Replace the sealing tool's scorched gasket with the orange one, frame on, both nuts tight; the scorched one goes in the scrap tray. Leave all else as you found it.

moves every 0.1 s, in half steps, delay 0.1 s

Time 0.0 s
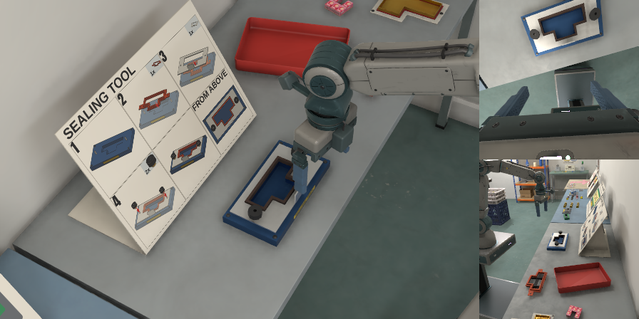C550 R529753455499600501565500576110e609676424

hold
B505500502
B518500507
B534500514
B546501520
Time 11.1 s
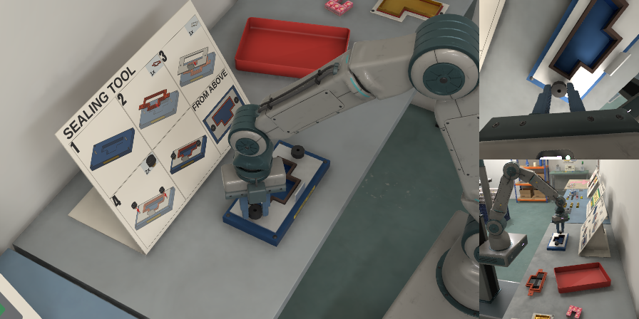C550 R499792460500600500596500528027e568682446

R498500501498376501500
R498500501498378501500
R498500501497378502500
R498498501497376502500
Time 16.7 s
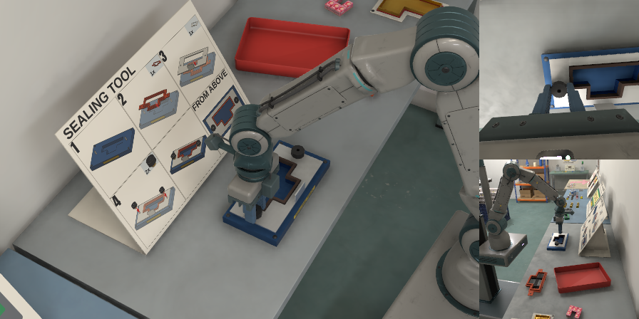C550 R499792460501600500527500596027e569682452

R497498500497376502500
R497498500497376502500
R497498500497378502500
R497496500498378501500
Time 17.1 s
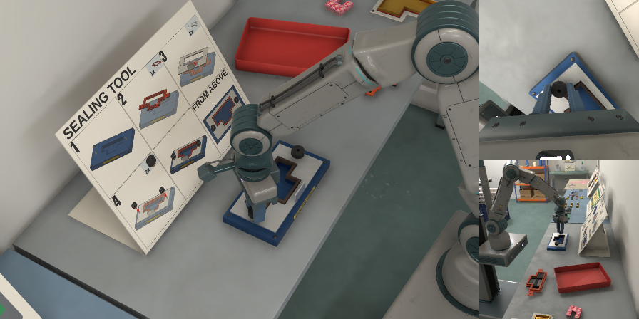C550 R499792460500600500442500581027e570683456

R499496498498376501500
R499496498498376501500
R499496498498378501500
R499496498497378502500
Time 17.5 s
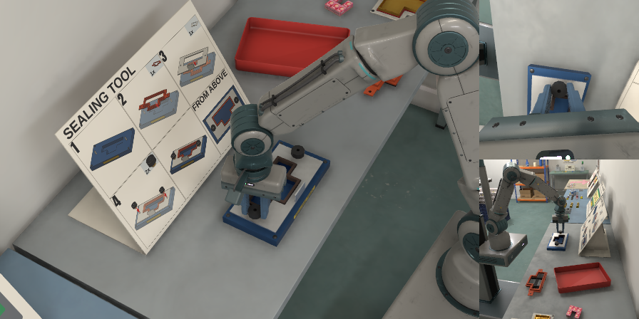C550 R499792460501600501400501505027e571684462

R499496498497376502500
R500496500498376501500
R500496500500394503515e509516541
R500496500498478501510
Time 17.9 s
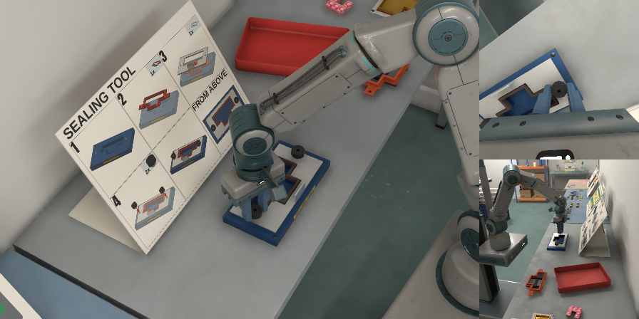C550 R499792460501600501431501428027e572687471

R500496500498568501500
R500500497500614500500
R502500499502622499500
R500500500500622497500
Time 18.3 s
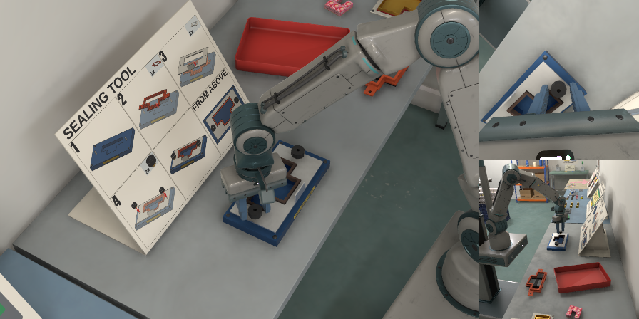C550 R499791460500600500401500484037e572685464

R500500500499622498500
R501502502500624500500
R501500502502624499500
R500500500502622499500
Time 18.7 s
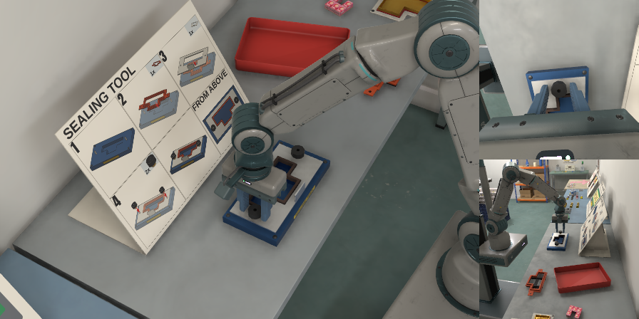C550 R499791460500600500427500568037e571683457

R500500500502622499500
R500500500499622498500
R499500498499622498500
R500500500502622499500
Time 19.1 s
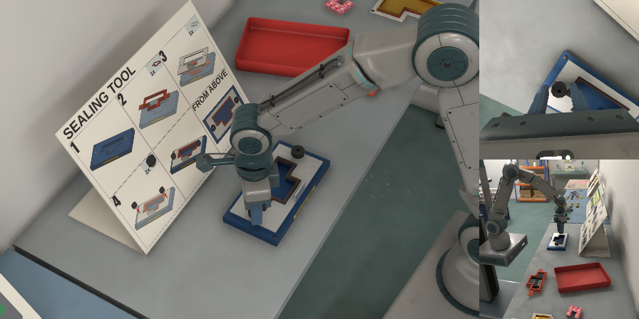C550 R499791460500600499507501600037e569682452

R500500500502624499500
R500500500502624499500
R501500502500622500500
R500500500500622500500e499498488
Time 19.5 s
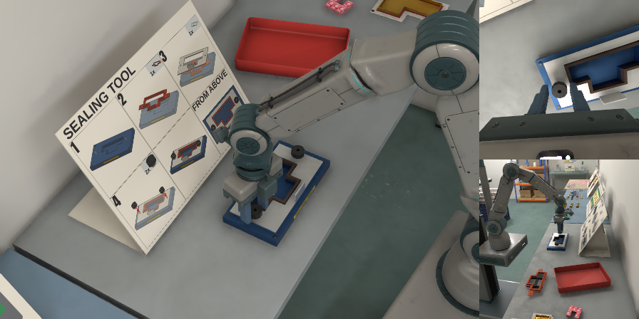C550 R499791460500600500582500557037e569682447

R500500500500622500500
R500500500502622499500
R502500499502624499500
R500500500500624500500
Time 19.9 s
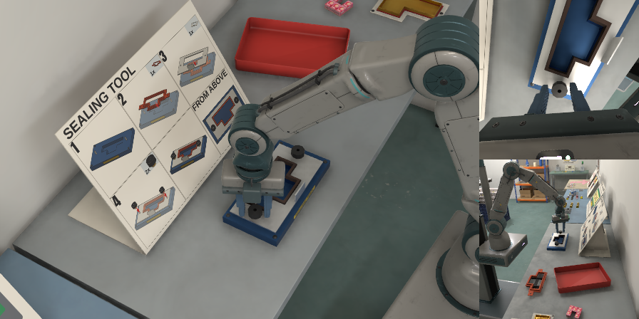C550 R499791460500600500598500483037e568681445

R501500502500622500500
R500500500502622499500
R500500500502614499500
R500500500500574500500
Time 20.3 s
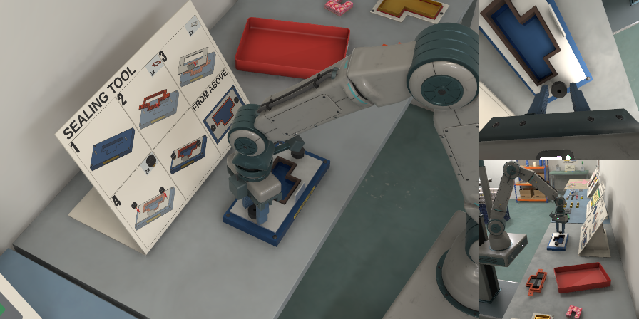C550 R499792460500600500548500412037e567681441

R500498500500528500500
hold
R500500500
R500502500500492500484
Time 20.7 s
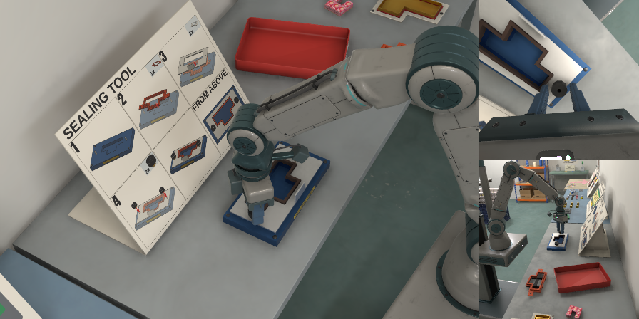C550 R499791460500600500528500404037e567681440

R500500500500450500500
R500500500500404500500
R500500500498382501500
R500500500498378501500
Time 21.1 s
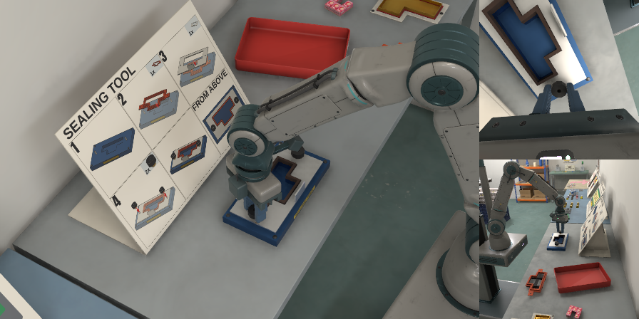C550 R499791460500600500575500434026e567681442

R500500500498376501500
R500500500498376501500
R500500500498378501500
R498498501498378501500
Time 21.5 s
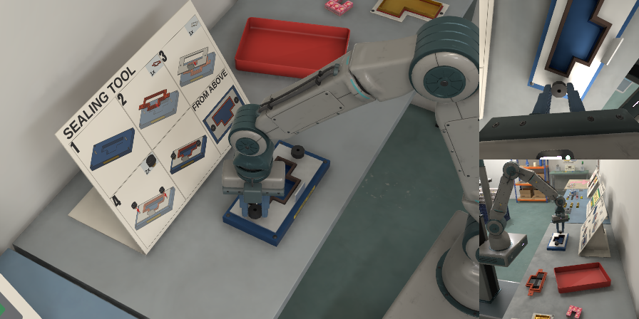C550 R499791460500600500598500518026e568681445

R498498501498376501500
R498498501498376501500
R498498501498378501500e507502528
R498498501498378501500
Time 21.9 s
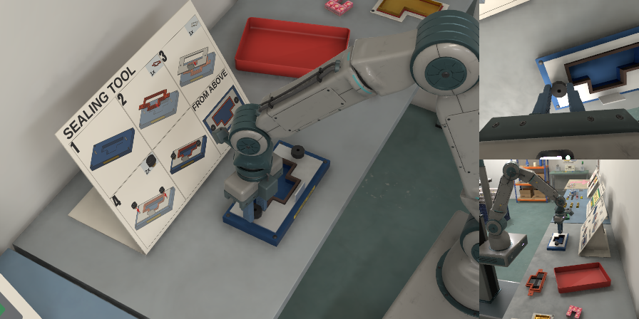C550 R499791460500600500548500588026e569682450

R498498501498378501500
R498498501498376501500
R499498498497376502500
R499498498497378502500
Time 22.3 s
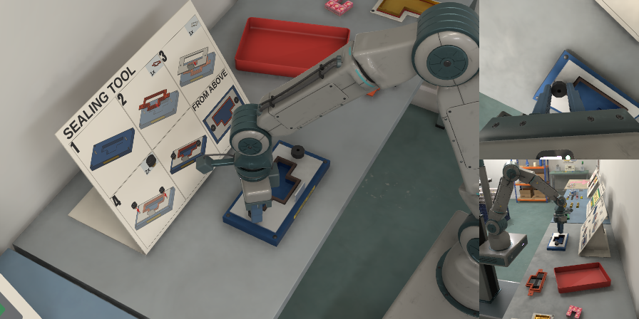C550 R499791460500600500461500592026e570682455

R499498498498378501500
R500498500498376501500
R500498500498376501500
R500496500500378503500
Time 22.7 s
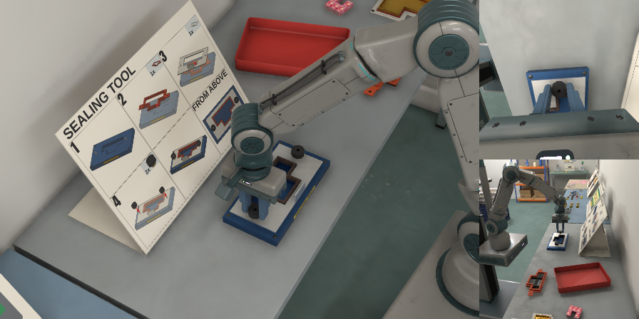C550 R499792460500600500404500527026e571684461

R500496500500378503500
R500496500498378501500
R500496500498378501500
R500496500500394503515
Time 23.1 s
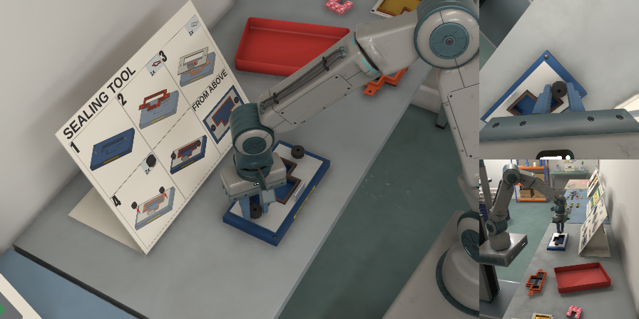C550 R499792460501600500419501442026e572686468

R500496500498476501511
R500498500500566500500
R499502498500614500500
R500502497500622500500
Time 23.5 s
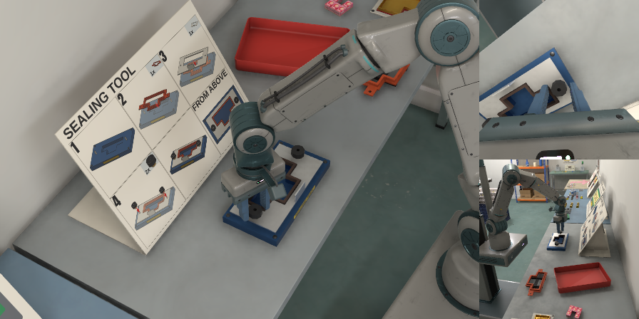C550 R499791460500600500407500463037e572685465

R501500502499624498500
R500500500500624497500
R500500500500622497500e494494477
R500500500502622499500
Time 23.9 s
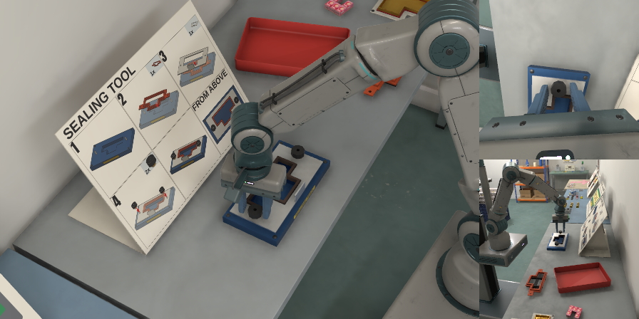C550 R499791460500600500413500549037e571683459

R501500502500624500500
R502500499500622500500
R500500500500622497500
R500500500500622497500
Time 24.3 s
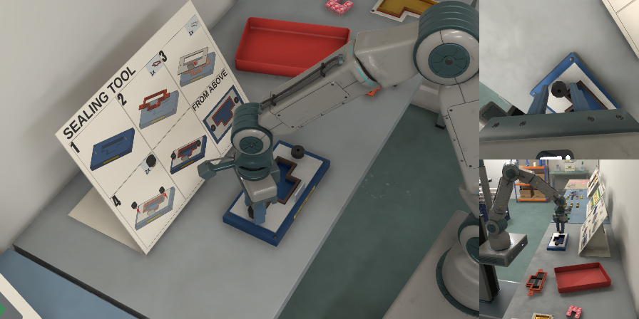C550 R499791460500600500473500596037e570682454

R500500500502622499500
R500500500502622499500
R500500500500624500500
R500500500500624500500
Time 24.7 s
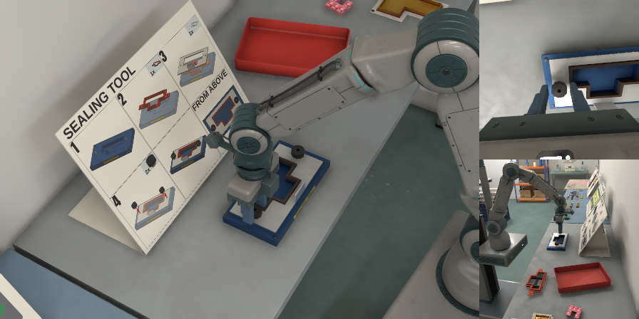C550 R499791460500600500567500574037e569682448

R503500500502622499500
R500500500502622499500
R500500500502622499500
R500500500500624500500
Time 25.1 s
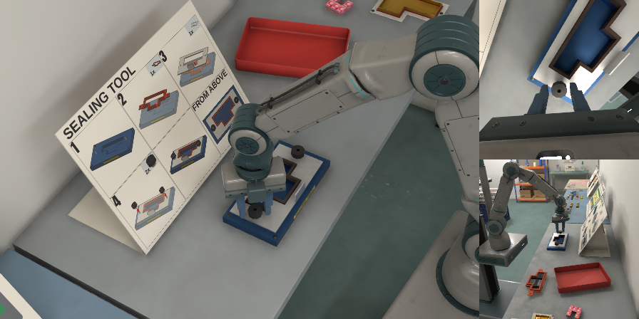C550 R499791460500600500600500494037e568681444

R500500500500624500500e497500490
R500500500502622499500
R500500500502622499500
R500500500500614500500
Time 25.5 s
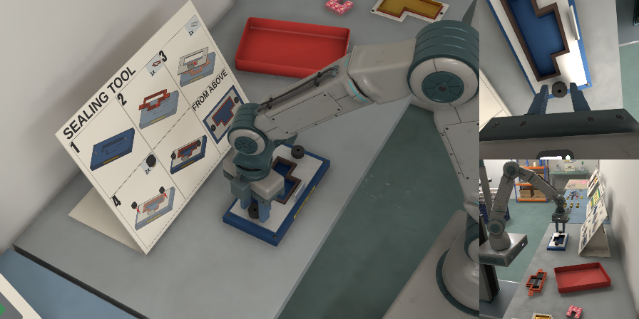C550 R499791460500600500557500418037e567681441

R501500502500574500500
hold
hold
hold
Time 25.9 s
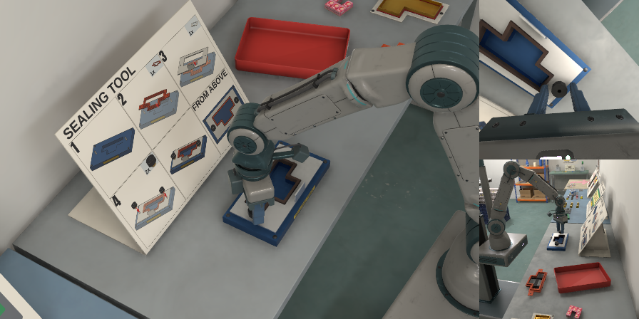C550 R499791460500600500528500404037e567681440

R500498500500450500484
R500498500500400500500
R500498500498378501500
R500498500498378501500
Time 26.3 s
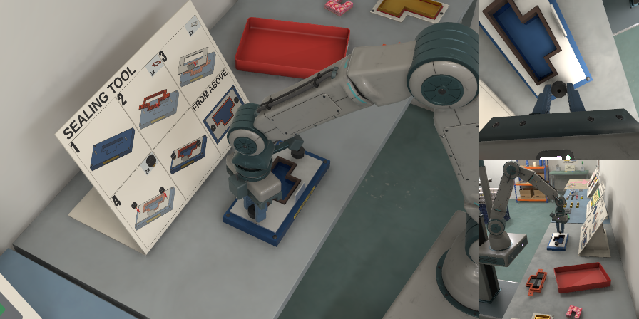C550 R499791460500600500568500426027e567681441

R500498500498376501500
R500498500498376501500
R500498500498376501500
R500496500498378501500
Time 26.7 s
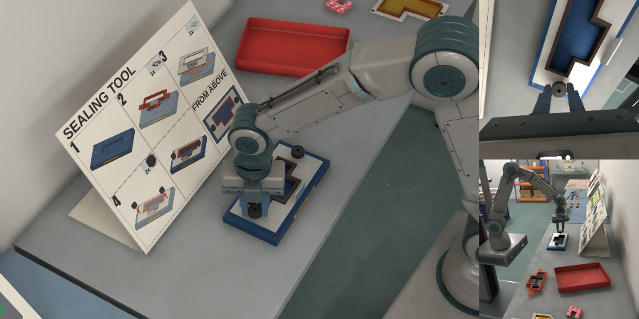C550 R499791460500600500598500518027e568681446

R500496500498378501500
R500496500500376503500
R498496501498376501500
R500496500498376501500
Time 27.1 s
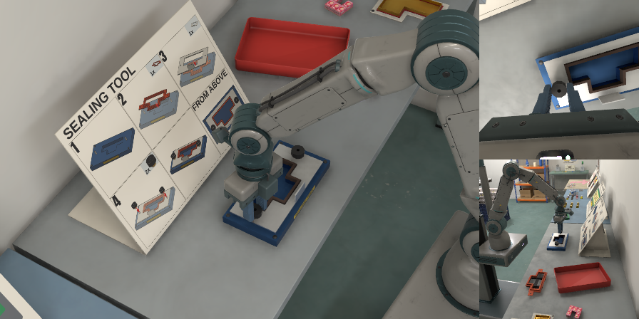C550 R499791460500600500547500588027e569682449

R500494500498378501500
R500494500498378501500
R500494500498376501500e508504529
R500494500498376501500
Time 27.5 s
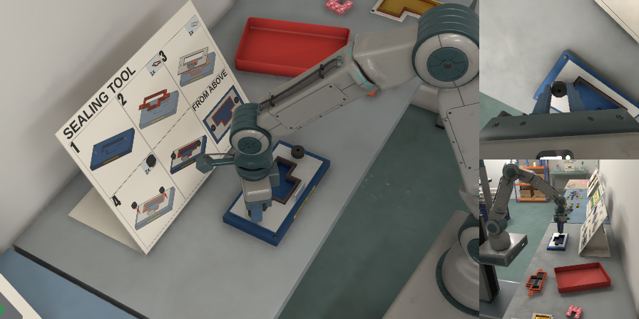C550 R499791460500600500460500592027e570682454

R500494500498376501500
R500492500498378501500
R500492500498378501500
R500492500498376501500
